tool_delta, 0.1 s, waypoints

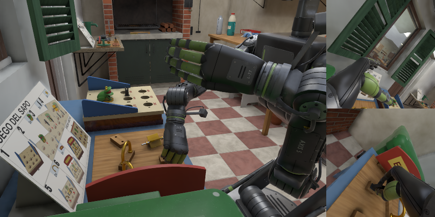R 29 468 584, -31 95 -7, 24 0 -97, 0, tips 15 36 124, 16 58 125, 6 44 67, -10 41 58, -21 40 53. L 72 88 468, -39 5 92, 89 29 36, 96, tips 15 12 123, 21 -106 124, 4 -106 125, -13 -107 122, -28 -104 102. Base. Camera 518, 0 41 91, 100 -1 0

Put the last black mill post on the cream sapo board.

R500499499501500501500t502512496i502489496m500500498r500501499l500501498 L500500500500500500500 B500500500
